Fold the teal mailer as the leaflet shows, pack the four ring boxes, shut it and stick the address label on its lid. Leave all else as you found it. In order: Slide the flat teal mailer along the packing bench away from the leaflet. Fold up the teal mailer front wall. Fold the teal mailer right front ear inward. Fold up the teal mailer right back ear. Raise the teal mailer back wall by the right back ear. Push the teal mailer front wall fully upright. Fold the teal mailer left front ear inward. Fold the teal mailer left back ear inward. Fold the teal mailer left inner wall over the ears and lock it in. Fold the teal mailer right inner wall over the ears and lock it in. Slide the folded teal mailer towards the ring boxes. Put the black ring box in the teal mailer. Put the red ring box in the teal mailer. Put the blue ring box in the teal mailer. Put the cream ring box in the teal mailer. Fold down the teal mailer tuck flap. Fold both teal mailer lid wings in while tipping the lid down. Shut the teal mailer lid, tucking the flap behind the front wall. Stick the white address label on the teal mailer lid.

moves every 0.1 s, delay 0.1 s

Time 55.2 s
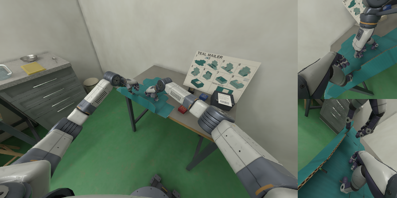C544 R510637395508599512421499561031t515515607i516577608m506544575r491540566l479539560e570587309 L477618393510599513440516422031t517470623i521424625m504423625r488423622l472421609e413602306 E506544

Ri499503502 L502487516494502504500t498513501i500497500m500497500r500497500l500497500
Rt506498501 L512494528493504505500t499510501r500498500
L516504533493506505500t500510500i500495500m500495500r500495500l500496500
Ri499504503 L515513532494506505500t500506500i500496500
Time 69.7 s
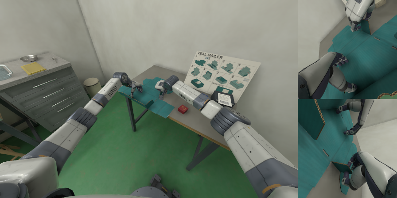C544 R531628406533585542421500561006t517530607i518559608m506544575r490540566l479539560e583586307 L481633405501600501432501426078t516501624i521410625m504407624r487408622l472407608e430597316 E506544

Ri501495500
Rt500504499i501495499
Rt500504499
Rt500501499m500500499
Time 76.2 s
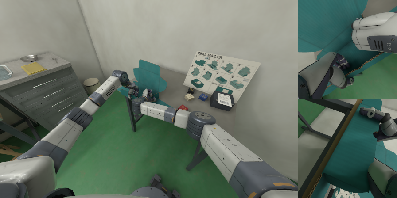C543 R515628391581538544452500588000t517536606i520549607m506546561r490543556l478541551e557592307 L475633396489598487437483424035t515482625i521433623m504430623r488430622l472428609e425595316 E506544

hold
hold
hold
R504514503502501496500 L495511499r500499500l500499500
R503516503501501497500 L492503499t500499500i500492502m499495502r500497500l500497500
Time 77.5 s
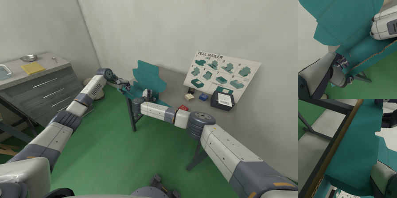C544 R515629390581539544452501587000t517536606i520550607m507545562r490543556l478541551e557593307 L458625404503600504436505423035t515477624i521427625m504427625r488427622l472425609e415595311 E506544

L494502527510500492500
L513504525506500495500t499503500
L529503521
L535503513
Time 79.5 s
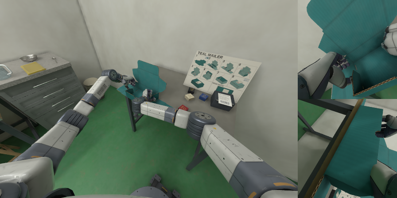C544 R515628390581539544452501587000t517536606i520550607m507545562r490543556l478541551e557593307 L469622414516597519442525423035t516479624i521428625m504428625r488428622l472426609e421596313 E506544

L492503508
L497503505
hold
hold
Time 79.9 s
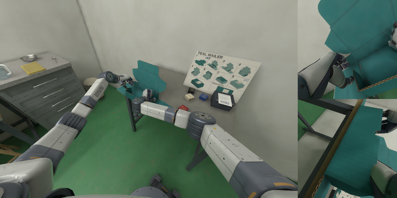C544 R515628390581539544452501587000t517536606i520550607m507545562r490543556l478541551e557593307 L466622416520595524444531423035t515479624i521428625m504428625r488428622l472426609e420598311 E506544

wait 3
L500504504
hold
L500504504
hold
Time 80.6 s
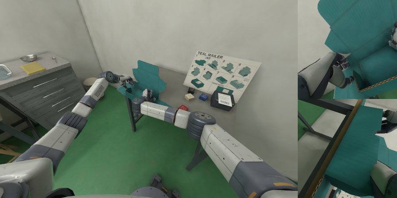C544 R515628390581539544452501587000t517536606i520550607m507545562r490543556l478541551e557593307 L466622417520595524444531423035t515479624i521428625m504428625r488428622l472426609e420598311 E506544

hold
R506512504503502495500 L497503512503495495500t500502500i500498500m500498500r500498500l501498500
R507512505503502494500 L493503521505490490500t500503500i500496500m500496500r500496500l500496500
L492505526507487487500
L496505527507488486500l500498500
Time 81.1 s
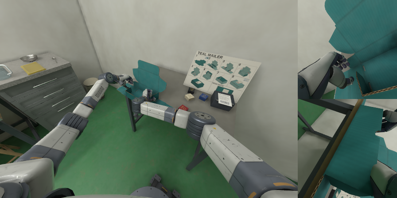C544 R515628391581538544452501588000t517536606i520550607m506545562r490543556l478541551e557593307 L465622421525592530453538420040t515481624i521426625m504426625r488425622l472423609e421599311 E506544

L506507526507489487500
L515507524506491488500
L517508520505493491500
L514508516504495493500
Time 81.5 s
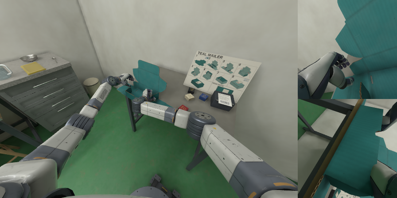C544 R515628391581538544451501587000t517536606i520550607m506545562r490543556l478541551e557593307 L468623430536584542472552419042t515481624i521424625m504424625r488424622l472422609e427602312 E506544

L508510509
L505514504
L502517501
L502517499499500501500
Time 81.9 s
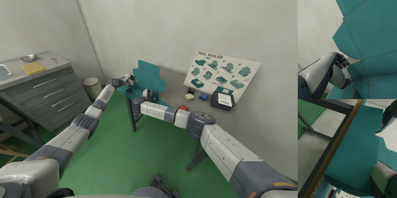C544 R515628391581538544452501587000t517536606i520550607m506546562r490543556l478541551e557593307 L471625432538581545477556420042t515481624i521424625m504424625r488424622l472422609e432603313 E506544

L497510493495501504500
L493502486491501508500
L490498478488499509500
L493499473487497508500
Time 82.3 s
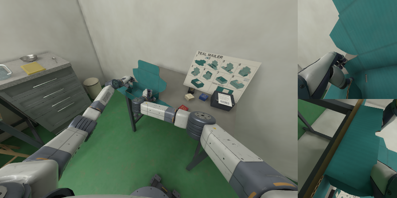C544 R515628391581538544451501587000t517536606i520550607m506546562r490543556l478541551e557592307 L469627428533586539473548417042t515481624i521424625m504424625r488424622l472422609e429604311 E506544

L500499469488494506500
L508500469490494504500
L519501472494495502500i500502500
L526503477497497500500t500501501i500503500
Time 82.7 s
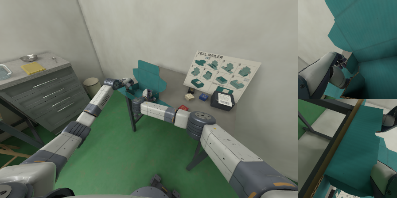C544 R515628391581538544451501587000t517536606i520550607m506546562r490543556l478541551e557593307 L470626415523593529476534409043t515481624i521423625m504424625r488424622l472422609e423608306 E506544

L532505485500499498500
L532505494502500497500
L527504501t501501500
L520504504502500498500
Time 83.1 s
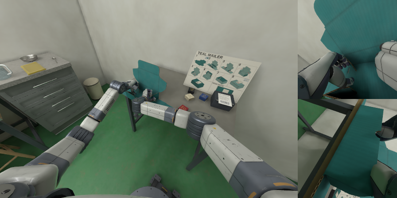C544 R515628391581538544452501587000t517536606i520550607m506546562r490543556l478541551e557592307 L481627409525592530479535409042t515482625i521425625m504424625r488424622l472422609e426613302 E506544

L512504504
L503503503i501500500
L492500502498502502500
L482495502497504504500i501499500
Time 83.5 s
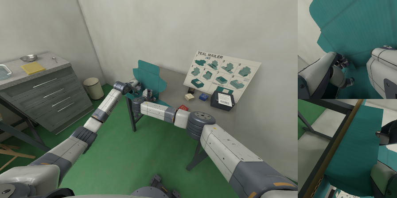C544 R515628391581538544452501588000t517536606i520550607m506546562r490543556l478541551e557592307 L484627409526591531479537409043t515483625i521426625m504424625r488424622l472422609e429614302 E506544

L473485505495507507500t500499500
L470475509493508509500i500498500
L470466514492509510500
L474466515492507508500
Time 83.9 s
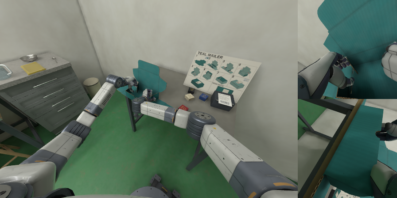C544 R515628391581538544452501587000t517536606i520550607m506546562r490543556l478541551e557592307 L474619410519595523468528410043t516482625i522425625m504424625r488424622l472422609e423607306 E506544

L479476513494499501500
L483490510497490494500t499500500
L486500507498484490500
L486502506499483489500
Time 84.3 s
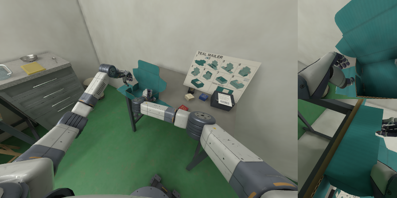C544 R515628391581538544452501588000t517536606i520550607m506546562r490543556l478541551e557592307 L466610413519597518472523407043t515482625i522424625m504424625r488424622l472422609e421598312 E506544

L487501506499483489500
L487502506500483489500
L487501506500483488500
L487502505499482488500t500501500l500499500
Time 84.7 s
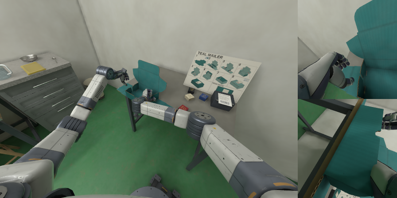C544 R515628391581538544452501588000t517536606i520550607m506546562r490543556l478541551e557592307 L461609414529593523497525403043t515482625i522424625m504424625r488424622l472422609e420602309 E506544

L487502506499483489500
L488502506499483489500e500507495
L487502506499483489500
L486502505499482489500
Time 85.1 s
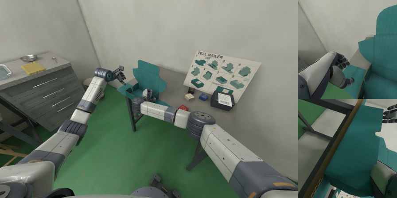C544 R515628391581538544452501588000t517536606i520550607m506546562r490543556l478541551e557592307 L457609415537588530523522405043t515483625i522424625m504424625r488424622l472421609e420605306 E506544

L487502505499482489500
L488502506499483489500i499499500m500499500r500499500
L488502506499483488500
L488502506499483489500
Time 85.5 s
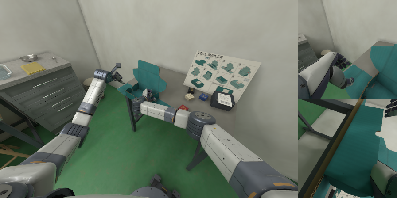C544 R515628391581538544452501588000t517536606i520550607m506546562r490543556l478541551e557592307 L452608416542582538548516414044t515483625i521424625m504424625r488423622l472421609e422608305 E506544

L488502505499483489500
L488502505499483489500
L487502505500483488500
L489502505499484489500
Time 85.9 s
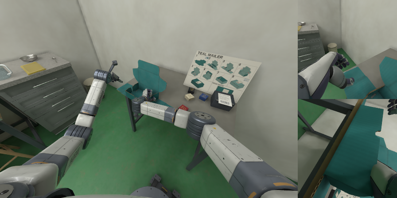C544 R515628391581538544452501588000t517536606i520550607m506546562r490543556l478541551e557592307 L447607418545575548568506427044t515483625i521423625m504423625r488423622l472421609e425611304 E506544

L493503505499489493500
hold
hold
hold
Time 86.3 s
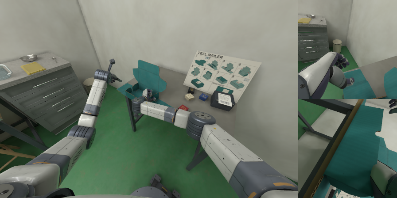C544 R515628391581538544452501588000t517536606i520550607m506546562r490543556l478541551e557592307 L445607418545572553577500436044t515483625i521423625m504423625r488423622l472421609e428612304 E506544

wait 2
Lt500503500i501496501m500499500r500501499
Lt500512501i501486502m500491501r500514494l501506499
Lt500522500i502480501m501481501r501533475l504524491
Lt501524499i502476498m502475500r502535456l507539472
Lt501519497i502484497m502479499r501521454l505532457
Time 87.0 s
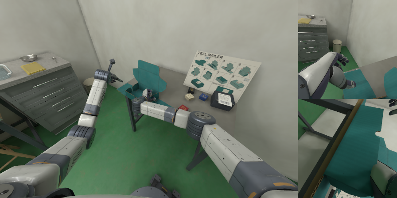C544 R515628391581538544452501588000t517536606i520550607m506546562r490543556l478541551e557592307 L445607418545572553577500436075t515498626i522407627m505410627r490447607l475437605e428612304 E506544

L500503503r500506471l502515461
Lt500504499r501500491l501502480
Lr501500498
L499505504t500494502i500504501m500505500r501499497l501500497
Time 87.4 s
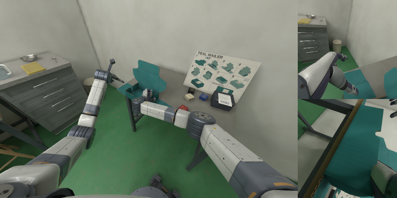C544 R515628391581538544452501588000t517536606i520550607m506546562r490543556l478541551e557592307 L444607418545572553577500436096t515512623i524394624m506394626r490460570l479461563e428612304 E506544

L493512504501498499500
L485522503502497499500t500490501i500509501m500510500
L477533503502495498500t500488500i500512500m500511500
L472540503503495497500i500511500m500511500
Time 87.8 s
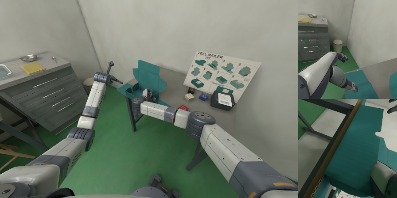C544 R515628391581538544452501588000t517536606i520550607m506546562r490543556l478541551e557592307 L441611418544570556578501438087t516504625i523402626m506402626r490459566l479461560e428613303 E506544

L473543500506494495500t499491500i500510500m500512500
L477542495509493494500t500496500i500502500m500503500l500500499e495522471
L483540489512493492500t500483500i500508500m500508499r500500498l500500498
L487539488513494492500t500497500i500501500m500502500r500500499l500500499
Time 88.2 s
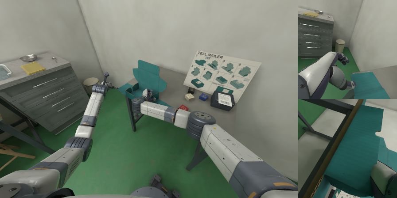C544 R515628391581538544452501588000t517536606i520550607m506546562r490543556l478541551e557593307 L431626417543562565583500444066t515493625i523412626m506413626r490459566l479461560e425620294 E506544

L493539492511496493500t501485499i500508500m500509499r500500498l500499499
L499537500507497495500t500505500i500499500m500500501r500500501l500500501
L505529508504498497500m500499500l500500501
L510520514i500497500
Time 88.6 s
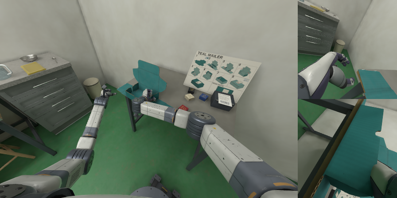C544 R515628391581538544452501588000t517536606i520550607m506545562r490543556l478541551e557592307 L429639414545549575586500449052t516485625i523417626m506418625r490460565l479461559e428628284 E506544

L513510518
L513506519
L509503514
L504501508
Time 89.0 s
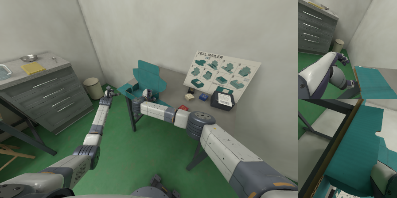C544 R515628391581538544452501588000t517536606i520550607m506545562r490543556l478541551e557592307 L433642420545547576586500449060t515490625i523415626m506416625r490460566l479461560e434627288 E506544

L501494503
L501486503
L502479505500501500500
L505477506499502499500e490495505
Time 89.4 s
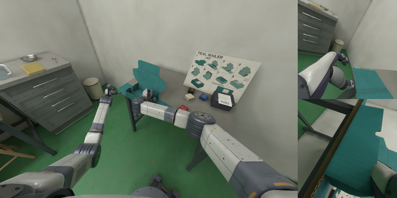C544 R515628391581538544452501588000t517536606i520550607m506545562r490543556l478541551e557592307 L434637421544548576586500449060t515491625i523415626m506416625r490460566l479461560e435626290 E506544

L509474505498504498500e488493507
L512472503495505496500t501501499
L516471500492506493500
L520472498489506492500t503501500
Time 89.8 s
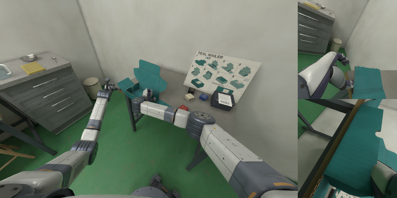C544 R515628391582538544453501588000t517536606i520549607m506546561r490543556l478541551e557592307 L437627421550549572583495445059t512490624i523415626m506416625r490460566l479461560e432624292 E506544

L524474496486507494500t504501500
L527478496484509497500t505501500
L527483499483509501500t504502500
L525490503483508504500t503502500
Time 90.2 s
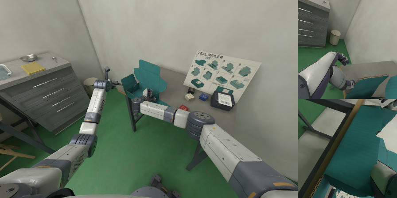C544 R515628391582538543453502588000t517536606i520549608m506546562r490543556l478541551e556592307 L447616418560556557577480439059t515490624i523415626m506416625r490460566l479461560e430619298 E506544

L522495507483506508500
L520498509483506510500t500499501
L519500510483505511500t499500501i500502500m500501500
L519501510482505511500t498497500i500504500m500504500
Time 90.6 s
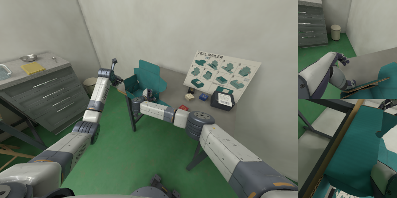C544 R515628391582538543453502588000t517536606i520549608m506546562r490543556l478541551e556592307 L455614418557573538574474438059t517490624i523415626m506416625r490460566l479461560e433609308 E506544

L517501508483505511500
L516501507483506511500t500493499r500500499l500500499
L515503506483506511500t501482497i500508499m500509498r500500497l500500498
L515503506484506510500t502471494i499514498m500514497l501500497
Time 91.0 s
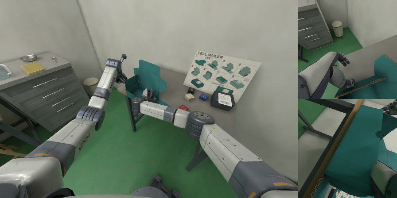C544 R515628391582538543453502588000t517536606i520549608m506546562r490543556l478541551e556592307 L461614419548587516573471439050t515484624i523419626m506420625r490460566l478461559e440595318 E506544

L510503505490503507500t502475494i499514498m500514497r500500497l501499497
L505502504495501503500t499515503i500496501m500496502r500500502l500500502
L500503503t498528505i501491501l500500502
Lt498533504r500500502
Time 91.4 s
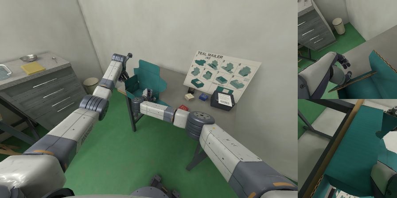C544 R515628391582538543453502588000t517536606i520549608m506546562r490543556l478541551e556592307 L464614419541591503573469440026t516469623i523428625m506429624r491460564l479461558e446583324 E506544

Lt499521500r500500501l500500501
Lt499513499m500499500
hold
Lt499506500
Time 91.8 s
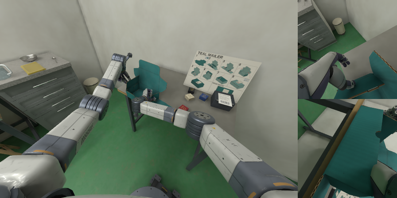C544 R515628391582538543453502588000t517536606i520549608m506546562r490543556l478541551e556592307 L464614419541591503573469440054t515491624i524422625m506423626r491460566l479461559e446583324 E506544

Lt499503500
Lt499502500
Lt499500500
Lt500499500
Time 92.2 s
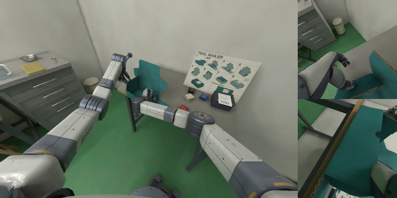C544 R515628391582538543453502588000t517536606i520549608m506546562r490543556l478541551e556592307 L464614419541591503573469440053t515491624i524422625m506422626r491460566l478461559e446583324 E506544

Lt500503500i500501500
L503505501499501500500t500496500
L508506500499502501500t500495500m500501500
L512507499498502501500t500495500i500501500
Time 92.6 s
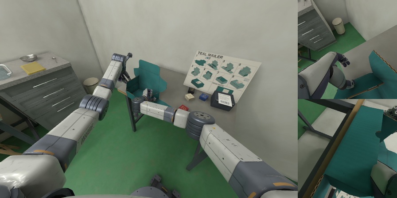C544 R515628391582538543453502588000t517536606i520549608m506546562r490543556l478541551e556592307 L464614419541591503573469439050t515488624i524423625m506422626r491460566l478461559e446583324 E506544

L513507499497502501500t500498500i500502500m500503499
L513508497499502503500t501495500i500505500m500505499r500500499l500500499
L515508495501502505500t500502501i500501500m500501500r499500500l501500500
L516510493504501508500t500505501
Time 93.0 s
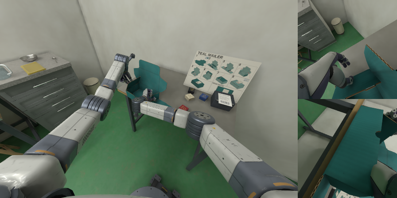C544 R515628391582538543453502588000t517536606i520549608m506546562r490543556l478541551e556592307 L468614417539592501572470437034t515475623i524426625m506426625r490460565l478461559e448583324 E506544

L516511492505500509500i500499500m500499500r500500501l500500501
L516514492507500510500t500513502
L515516493508501510500t500515502i500502500m500502500
L511519495507500510500t500513502e497520490
